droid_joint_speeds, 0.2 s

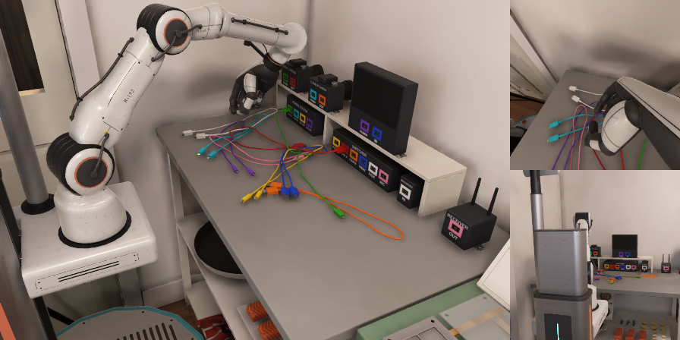R joints -16 38 70 -6 110 -99, 542 252 948, -50 -23 -83, 2 96 -28, 10, tips 25 44 154, 25 89 157, 9 62 105, -14 57 94, -30 56 84. Torso joints 436. Base. Camera 55 -946 1504, 36 78 -51, 91 -42 -1

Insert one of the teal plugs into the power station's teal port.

[-0.05, 0.04, 0.06, -0.28, 0.51, -1.20, 0.93, 0.000, 0.000, 0.000, 0.000, 0.000, 0.000, 0.000, 0.000, 0.000, 0.000, 0.000, 0.000, 0.000, 0.000, 0.000, 0.000, 0.000, 0.000, 0.00]
